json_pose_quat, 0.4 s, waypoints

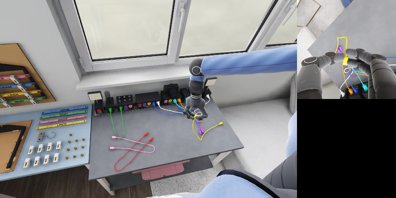R 554 -427 184, -21 -14 -97, 69 68 -24, 3, tips 0 -17 159, 15 7 160, -15 12 160. Base. Head -16 49. Camera 132 37 961, 63 -21 -75, -28 -96 3
{"arm": {"position": [0.554, -0.427, 0.184], "rotation": [0.069, -0.386, -0.914, 0.105], "gripper": 0.003, "thumb": [0.000, -0.017, 0.159], "index": [0.015, 0.007, 0.160], "middle": [-0.015, 0.012, 0.160]}, "base": [0.000, 0.000, 0.000], "head": [-0.284, 0.851]}

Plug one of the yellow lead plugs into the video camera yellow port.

{"arm": {"position": [0.647, -0.401, 0.135], "rotation": [0.057, -0.222, -0.964, 0.134], "gripper": 0.000, "thumb": [0.000, 0.003, 0.146], "index": [0.015, -0.008, 0.150], "middle": [-0.015, -0.005, 0.151]}}
